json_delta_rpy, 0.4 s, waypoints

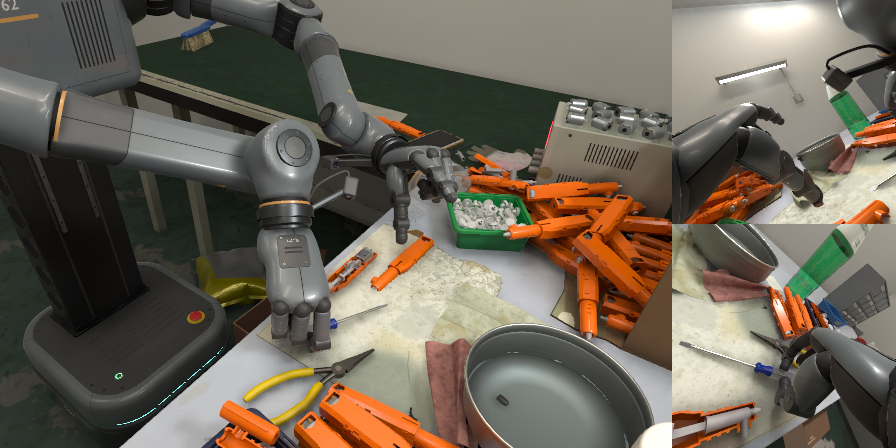R 715 -105 762, -2 -12 -99, 76 -64 7, 0, tips 17 34 107, 25 56 109, 6 45 64, -14 43 56. L 774 102 852, 69 -49 -53, -52 18 -84, 73, tips 33 14 121, 30 -110 121, 6 -40 65, -13 -38 59. Camera 956 -388 1192, -46 67 -57, 82 58 2

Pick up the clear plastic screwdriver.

{"right": {"position": {"x": -3.0, "y": 0.3, "z": -0.2}, "thumb": {"thumb_x": 3.4, "thumb_y": 13.0, "thumb_z": -6.0}, "index": {"index_x": -1.0, "index_y": -14.0, "index_z": -10.0}, "middle": {"middle_x": 0.0, "middle_y": 0.0, "middle_z": -0.1}, "ring": {"ring_x": 0.1, "ring_y": 0.1, "ring_z": 0.0}}, "left": {"position": {"x": 0.0, "y": 0.0, "z": 0.1}, "thumb": {"thumb_x": -0.3, "thumb_y": 0.4, "thumb_z": -0.2}, "index": {"index_x": 0.1, "index_y": 0.2, "index_z": 0.1}, "middle": {"middle_x": 0.0, "middle_y": 0.0, "middle_z": -0.1}, "ring": {"ring_x": 0.2, "ring_y": 0.0, "ring_z": -0.1}}}
